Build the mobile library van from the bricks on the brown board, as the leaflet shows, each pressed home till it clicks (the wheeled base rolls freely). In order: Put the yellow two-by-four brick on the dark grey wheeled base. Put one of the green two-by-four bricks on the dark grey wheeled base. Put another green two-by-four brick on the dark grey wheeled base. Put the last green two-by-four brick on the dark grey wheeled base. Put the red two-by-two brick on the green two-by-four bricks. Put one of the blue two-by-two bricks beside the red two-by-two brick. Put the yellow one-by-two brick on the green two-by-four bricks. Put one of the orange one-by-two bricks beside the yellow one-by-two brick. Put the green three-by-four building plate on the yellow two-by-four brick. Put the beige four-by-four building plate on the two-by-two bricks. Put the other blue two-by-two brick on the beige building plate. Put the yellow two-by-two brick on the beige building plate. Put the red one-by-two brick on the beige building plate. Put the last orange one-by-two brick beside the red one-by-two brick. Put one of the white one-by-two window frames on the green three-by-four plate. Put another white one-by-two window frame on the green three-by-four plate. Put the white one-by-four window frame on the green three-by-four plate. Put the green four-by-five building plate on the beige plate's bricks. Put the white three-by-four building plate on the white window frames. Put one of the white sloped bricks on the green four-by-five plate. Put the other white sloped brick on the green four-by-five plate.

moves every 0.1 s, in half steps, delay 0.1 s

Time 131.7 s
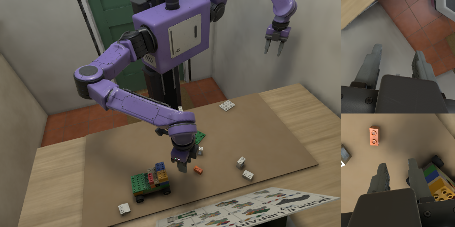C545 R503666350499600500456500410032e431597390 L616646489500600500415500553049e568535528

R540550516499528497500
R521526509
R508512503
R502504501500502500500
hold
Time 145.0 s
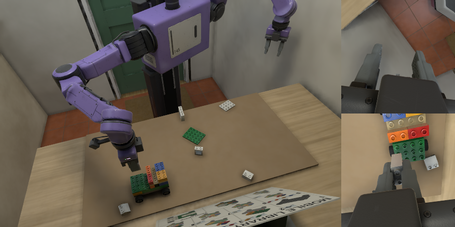C545 R459653344500600500524500403015e402603407 L616646489500600500415500553049e569534528

R497544501500498500500
R498540499
R500536500
R500534500
R500528500
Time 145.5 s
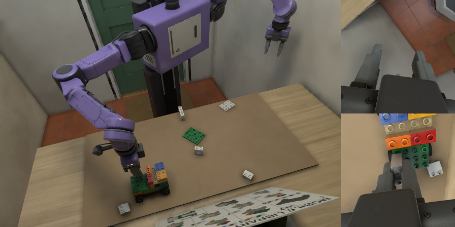C545 R458661344500600500525500403015e402604407 L616646489500600500415500553049e569534528

R500520500
R499512502
R500508504
R498510503
R497514501
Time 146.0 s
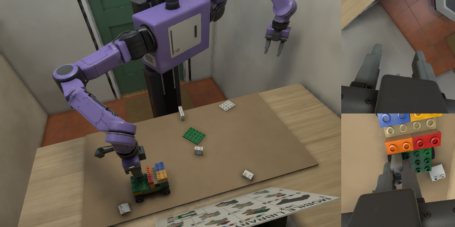C545 R458665344500600499525499403015e402604407 L616646489500600500415500553049e569534528

R497518501
R497520501504500500500
R498518499
hold
hold
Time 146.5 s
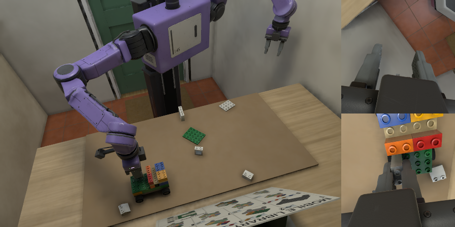C545 R458665344500600500525500403015e403604406 L616646489500600500415500553049e569534528

R496518500
hold
hold
hold
R500510500500500500500
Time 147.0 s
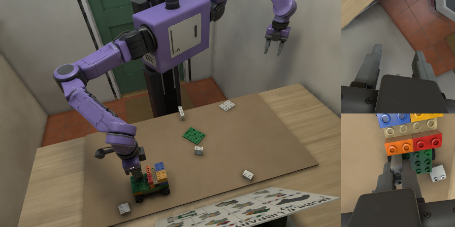C545 R458665344500600500525500403015e403604406 L616646489500600500415500553049e569535528

R500504500
hold
R500502500500500500514
R500502500500500500507
hold
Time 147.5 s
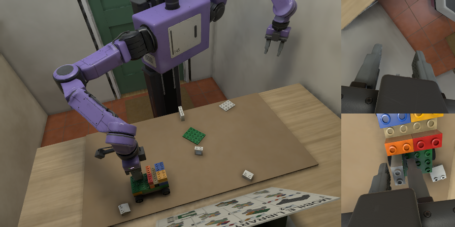C545 R458666344500600500525500403028e402604407 L616646489500600500415500553049e568535528

R500502500
R500500500
R500490500
R502476501
R508460505500502500500
R523452512500506500500
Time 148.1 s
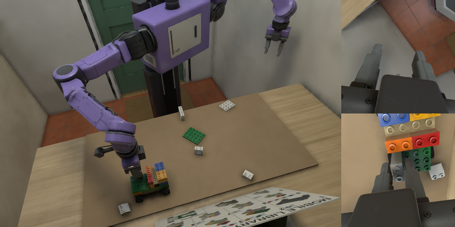C545 R458663344500600500525500403022e402604407 L616646489500600500415500553049e568534528

R544464524500512500500
R569480537500516500510
R596494550500522500500
R618500561500526500500
R629502569501528498500e554486456
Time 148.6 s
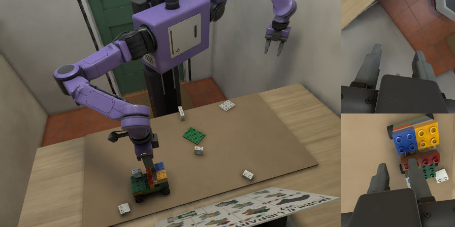C545 R473656352500600499514499401032e405602404 L616646489500600500415500553049e568534528

R633506571501530498500
R632518573501530498500
R629534569501530498500
R616558563501526498500
R597574553501522498500e581506466
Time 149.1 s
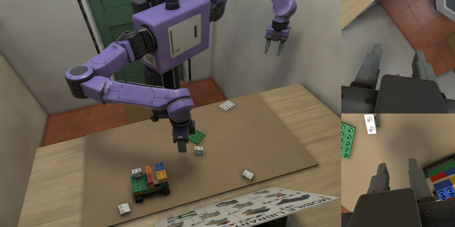C545 R502660367500600500490500400032e421599394 L616646489500600500415500553049e568535528

R569570537501514498500e560518477
R544554524501510498500e540518485
R521530511e523506494
R509514504e508502498
R502504501498500499500 Le499502502
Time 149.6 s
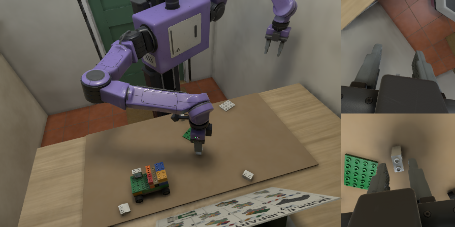C545 R515672374500600500481500402032e434600388 L616646489500600500415500553049e569534528

hold
hold
hold
R500522500
R499540502500500500495
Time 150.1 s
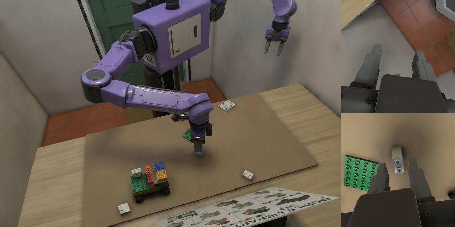C545 R515672374500600500481500402032e434600388 L616646489500600500415500553049e568535528

R499548502e504520498
R500540500
R500524500
hold
hold
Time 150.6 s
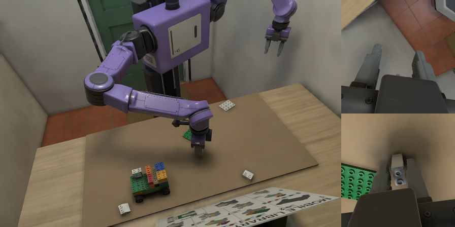C545 R515680374500600500481500402027e435603388 L616646489500600500415500553049e568535528

hold
R500502500500500500473
hold
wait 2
R500496500
R500482500
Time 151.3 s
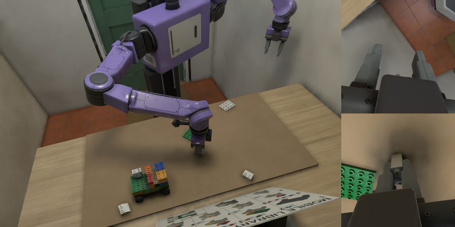C545 R515680374500600500481500402015e435603388 L616646489500600500415500553049e568535528

R493458496
R486430489500498500500
R469408475500492500500
R446396458500486500500e450480518
R419400438502480501500e436490526
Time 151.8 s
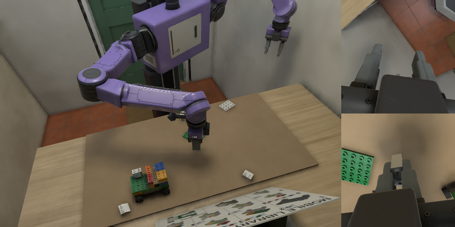C545 R511666371501600499484499401015e431599389 L616646489500600500415500553049e568535528

R397418420502476501500
R383444408501472503500
R376470404501470503500
R375490403499470502500
R375500403499470502500
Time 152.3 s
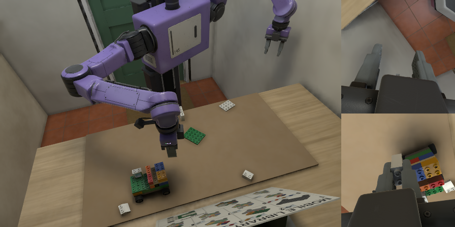C545 R488651353501600500504500400015e417598396 L616646489500600500415500553049e568535528

R383502408499472502500
R397502420499476502500
R419506438499482502500
R443514456499486502500
R467516474
